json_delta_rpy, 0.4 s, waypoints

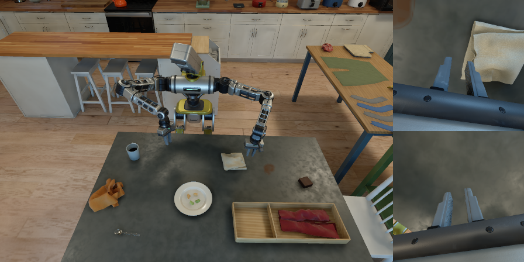R 407 -139 141, 18 11 -98, 85 -51 10, 22. L 435 394 77, 1 -9 -100, 6 -99 9, 24. Base. Camera 1451 108 1210, -73 -4 -68, -5 100 -1

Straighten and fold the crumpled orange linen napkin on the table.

{"right": {"position": {"x": 123.6, "y": -101.5, "z": 18.6}, "rotation": {"roll": 5.1, "pitch": -4.3, "yaw": -25.0}, "grip": 0.27}}
